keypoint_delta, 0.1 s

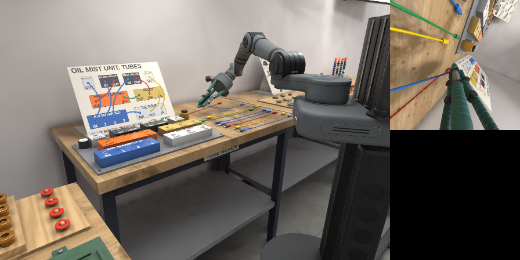R 34 299 1266, -65 50 -58, 39 -44 -81, 15. Base. Camera 1184, 0 33 94, 100 0 0

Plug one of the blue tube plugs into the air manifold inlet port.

R499499500506492486495505511
